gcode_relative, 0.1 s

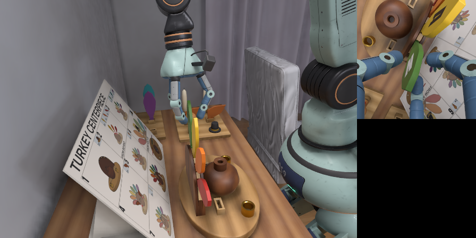R 366 73 229, -5 22 -97, 100 1 -5, 33, tips 0 -28 146, 20 12 146, -19 12 145. Base. Camera 427 559 481, -7 -88 -47, -99 11 -6

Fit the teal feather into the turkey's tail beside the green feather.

G91 G1 X0.3 Y-8.3 Z14.2 A-0.4 B0.0 C-1.7 S41.6
